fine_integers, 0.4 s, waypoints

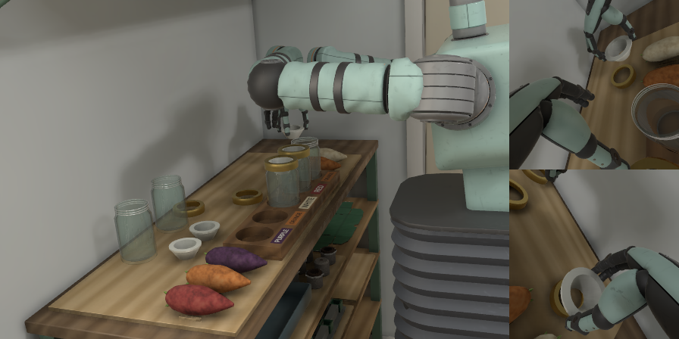R 515 -338 133, 0 0 -100, 94 33 0, 60, tips 13 4 105, 18 77 106, 3 76 105. L 491 -161 175, -1 -1 -100, -67 75 0, 81, tips 13 10 103, 18 -89 104, 3 -89 105. Base. Camera -17 1247 539, 37 -88 -30, -93 -36 -9
51528,-33779,13337,18119,25636,1,5978,1292,415,10488,1787,7684,10564,325,7623,10501,49118,-16091,17501,11128,-29217,141,8060,1279,1024,10332,1823,-8891,10432,336,-8888,10530,0,0,0

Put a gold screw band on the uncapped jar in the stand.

47043,-25569,17752,18130,25733,45,4532,1334,2490,10313,1704,6314,10590,362,6977,10468,57810,-11097,14987,15206,-27374,87,8060,1292,994,10332,1812,-8814,10442,342,-8895,10521,4,8,0
